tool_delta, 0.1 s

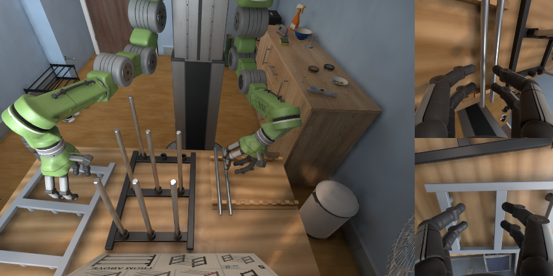R -353 570 362, 0 100 0, -7 0 -100, 61, tips 18 -39 147, 18 39 147, -18 39 147, -18 -39 147. L 127 607 483, -50 87 -2, -86 -50 -3, 27, tips 18 22 147, 18 -22 147, -18 -22 147, -18 21 147. Base. Camera 666, 4 70 71, 100 -6 0

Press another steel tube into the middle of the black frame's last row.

R500500500500500500501t500500500i500500500m500500500r500500500 L501500506500500500499t500499500i500502500m500502500r500499500 B500500500
